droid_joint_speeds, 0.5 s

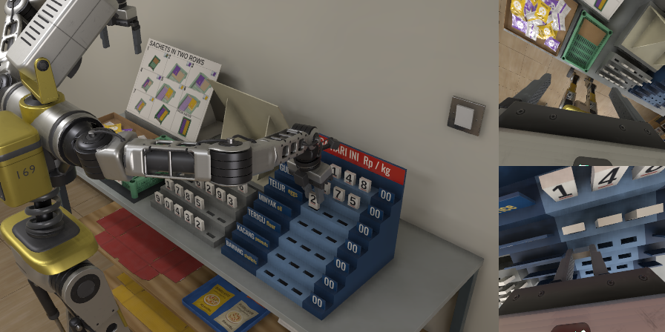R joints 101 64 -115 79 94 -61 14, 528 -436 181, 26 0 -97, 1 -100 0, 29. L joints 133 45 -101 93 -58 108 -112, 403 220 469, 0 0 -100, 30 -95 0, 110. Torso joints 476. Base. Camera -445 -1208 1043, 59 61 -53, 71 -70 -2

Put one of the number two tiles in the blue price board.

[-0.06, -0.01, 0.00, -0.02, -0.02, 0.07, 0.01, 0.83, 0.00, 0.00, 0.00, 0.00, 0.00, 0.00, 0.00, 0.00, 0.000, 0.000, 0.000, 0.000]
